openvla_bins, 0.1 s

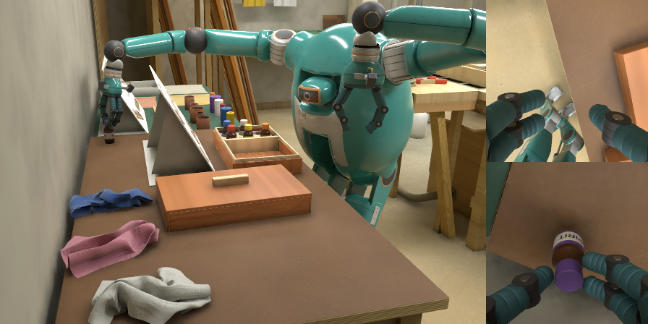R -464 -143 1613, -15 97 21, 70 26 -66, 24, tips 0 -20 146, 12 21 147, -12 20 147. L 266 -86 1080, -1 94 35, -100 -3 6, 37, tips 0 28 146, 12 -26 147, -12 -26 147. Base. Camera 502, 0 -94 -34

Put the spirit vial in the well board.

128 128 128 128 128 128 7 128 130 128 128 127 128 128 126 128 128 128 128 128 128 128 75 128 128 128 128 128 128 128 128 128 128 128 128
